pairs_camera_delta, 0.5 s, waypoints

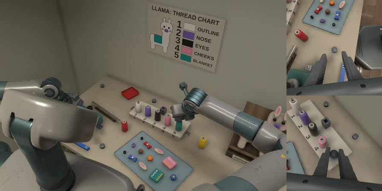R 169 102 1131, -9 33 94, 98 -14 14, 23. L -232 160 1080, 50 73 47, -24 64 -73, 42. Base. Camera 921, -1 -76 -65

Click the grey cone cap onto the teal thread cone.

R: position x=+0 y=-5 z=-3 grip=+15 | L: position x=+0 y=+0 z=+0 | base forward=+0 left=+0 turn_left=+0.0
